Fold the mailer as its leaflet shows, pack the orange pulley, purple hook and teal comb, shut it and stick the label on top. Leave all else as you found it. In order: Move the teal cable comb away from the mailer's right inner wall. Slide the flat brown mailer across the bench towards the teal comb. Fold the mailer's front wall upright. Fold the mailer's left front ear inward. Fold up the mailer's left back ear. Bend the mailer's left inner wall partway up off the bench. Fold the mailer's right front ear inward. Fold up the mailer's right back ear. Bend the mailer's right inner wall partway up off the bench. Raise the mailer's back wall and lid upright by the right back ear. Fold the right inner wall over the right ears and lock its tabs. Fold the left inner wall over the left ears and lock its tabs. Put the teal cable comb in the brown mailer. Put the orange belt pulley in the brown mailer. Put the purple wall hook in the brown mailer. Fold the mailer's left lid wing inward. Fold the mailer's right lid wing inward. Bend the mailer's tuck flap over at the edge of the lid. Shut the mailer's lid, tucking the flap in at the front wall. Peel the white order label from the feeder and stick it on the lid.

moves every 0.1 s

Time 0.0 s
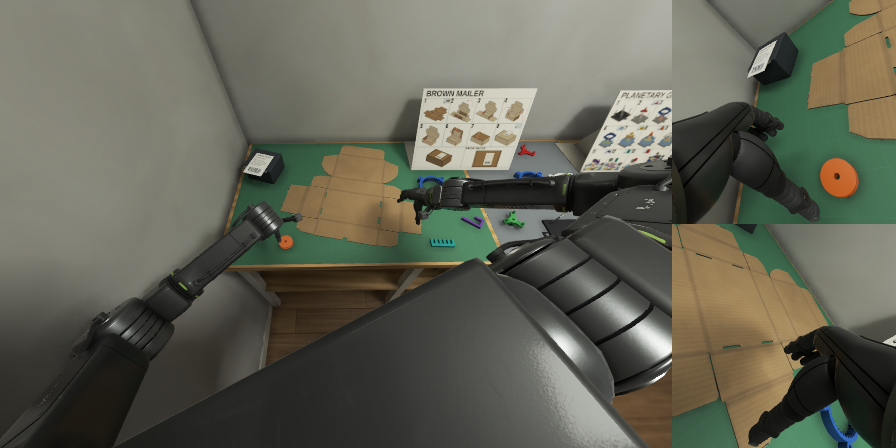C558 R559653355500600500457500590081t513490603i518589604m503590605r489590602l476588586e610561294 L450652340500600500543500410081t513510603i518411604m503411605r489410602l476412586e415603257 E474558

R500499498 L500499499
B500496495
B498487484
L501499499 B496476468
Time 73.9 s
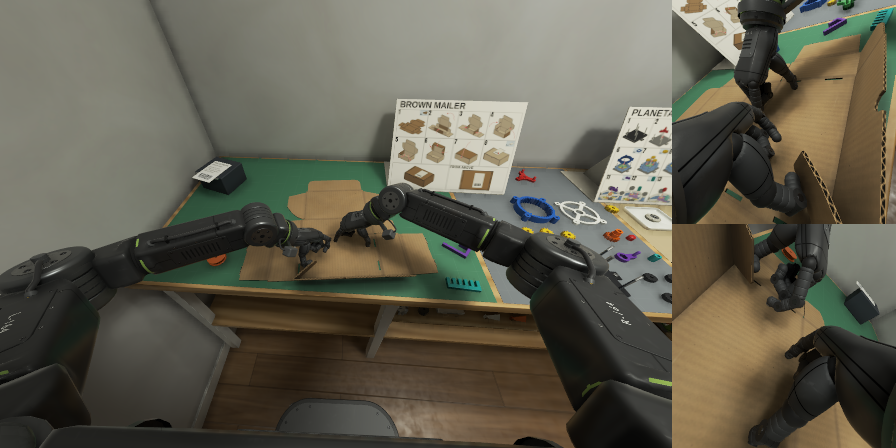C547 R509632351498600501402498519059t513489602i513584605m505537563r492534556l483533550e585581297 L487627333521596481432500426025t513487590i513435592m505463562r491467556l482468550e396580289 E502547

Lt503500500
L503503496499500498500
L508505489497500496500t502500500
L511508483495500495500t502500500
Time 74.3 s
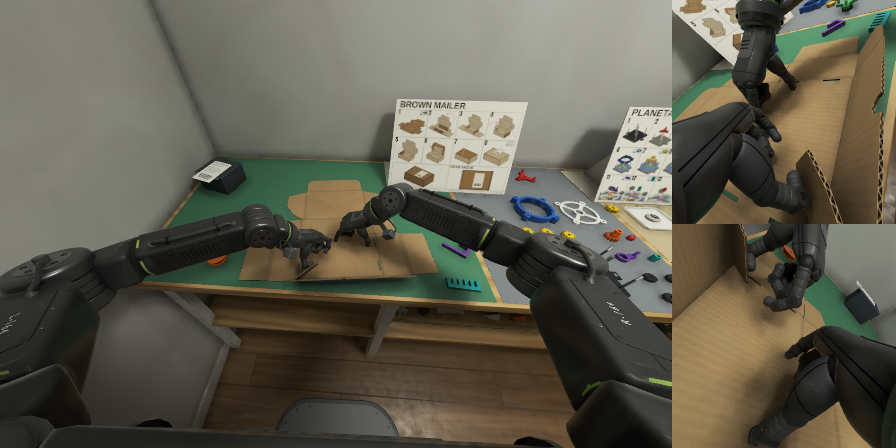C547 R509632351498600501402498519059t513489602i513584605m505537563r492534556l483533550e585581297 L488628332523595480432500426025t516487590i513435592m505463562r491467556l482468550e396581289 E502547

L511510480495500495500
L508509484496500496500t502500500
L505506491
Ri501492502
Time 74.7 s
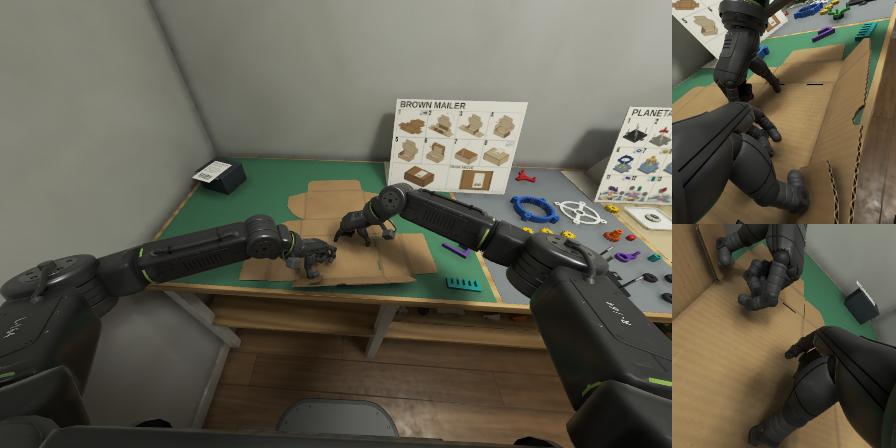C547 R509632351498600501402498519059t513489602i513584605m505537563r492534556l483533550e585581297 L492630326527593476432500426025t517487590i513435592m505463562r491467556l482468550e396584288 E502547

L500502499499500499500
hold
L499502501
hold
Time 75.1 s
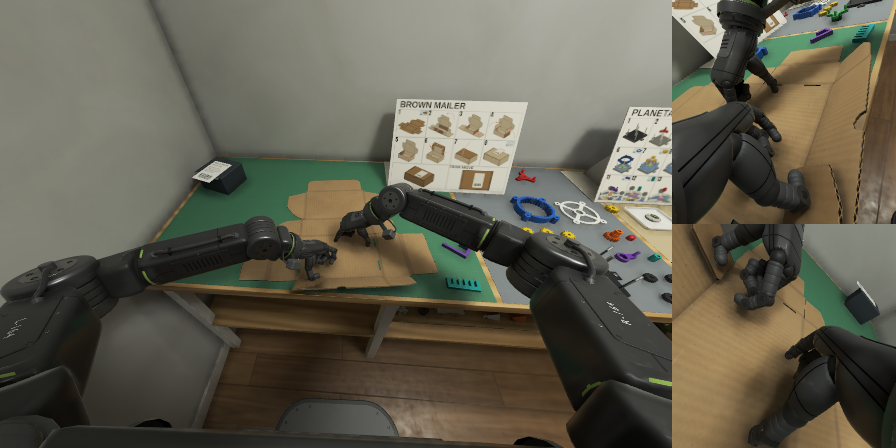C547 R509632351498600501402498519059t513489602i513584606m505537563r492534556l483533550e585581297 L492630325528593475432500427025t517487590i513435592m505463562r491467556l482468550e396584288 E502547

Ri502493501 Lt501500500
hold
Ri502494501 Lt500501500
hold
Ri502493502
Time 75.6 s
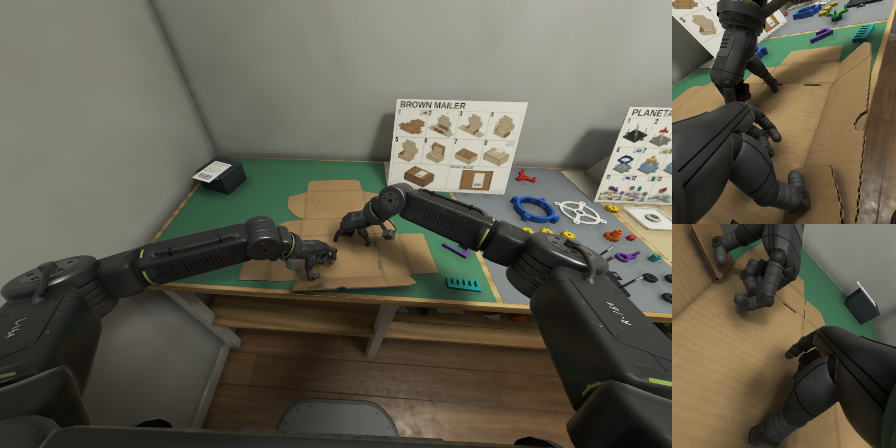C547 R509632351498600501402498519059t513489602i513584605m505537563r492534556l483533550e584581297 L492630325527593475432500427026t517487590i513435592m505463562r491467556l482468550e396584288 E502547

Ri502492502
hold
Ri502491502
hold
Lt500499500
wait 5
Lt499500500
L499501503
R500520498 L495498516504501502500
R500518498 L489494536509503506500
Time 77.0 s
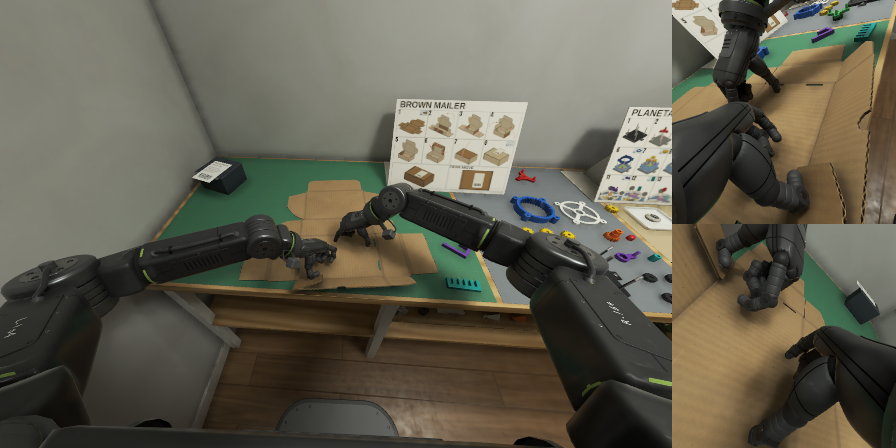C547 R509632351498600501402498519059t513489602i513584605m505537563r492534556l483533550e585581297 L491630328526594477432501427025t516487590i513435592m505463562r491467556l482468550e396584288 E502547

L481490551514506508500
L476488559517509509500t498501501
R500518498 L468487558517512507500t498500501
L460488554517515505500t498500500
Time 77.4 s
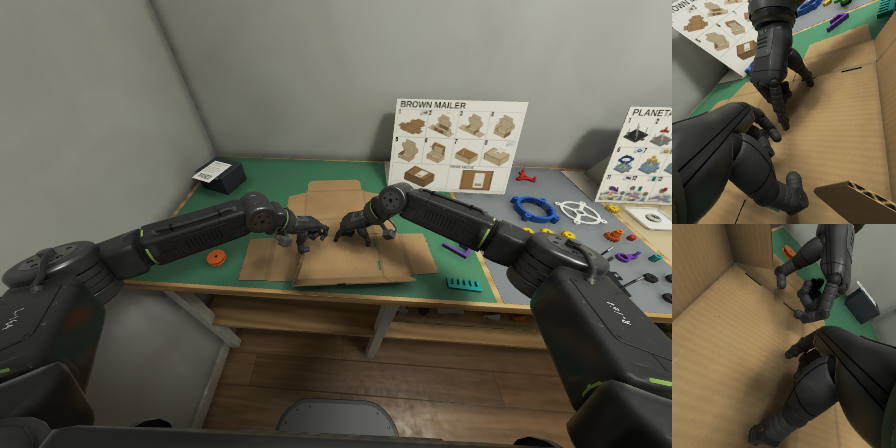C547 R509632350499600501402498519059t513490602i513584605m505537563r492534556l483533550e585581296 L483626345516598491424507435025t514487591i513435592m505463562r491467556l482468550e398580291 E502547

L452492549515517503500
Rt503504501 L446499545513518502500
L443507541511518501500
L443515537509517501500
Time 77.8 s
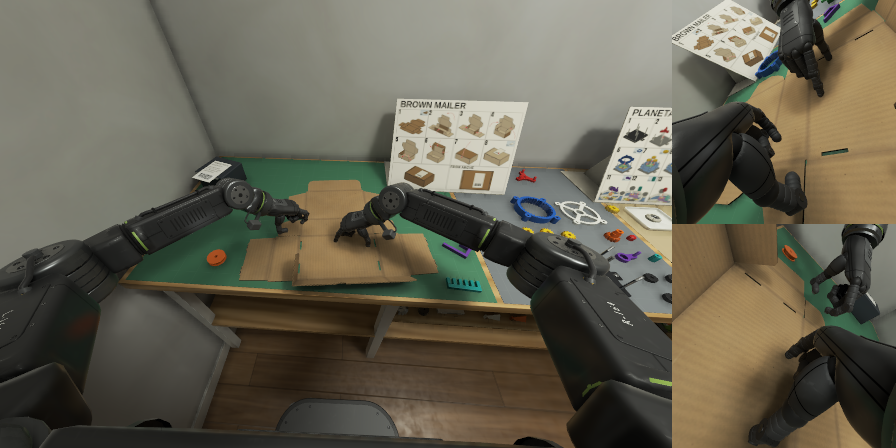C547 R509632350499600501402498519059t513490602i513584605m505537563r492534556l483533550e585581296 L467626360514599502413513452025t513487590i513435592m505463562r491467556l482468550e397578290 E502547

L455520528507514501500
L472522518e507508503
L488524509e506507503
L497524504501502501500
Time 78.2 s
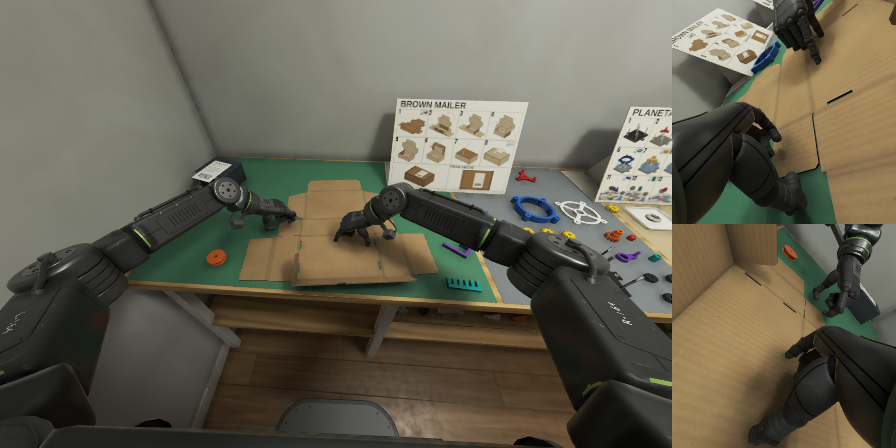C547 R509632350499600501402498519059t513490602i513584605m505537563r492534556l483533550e585581296 L458632366513599505409514462025t513487590i513435592m505463562r491467556l482468550e399581291 E502547

L502519502
L505512501
L507507501
Ri502491502 L509507501
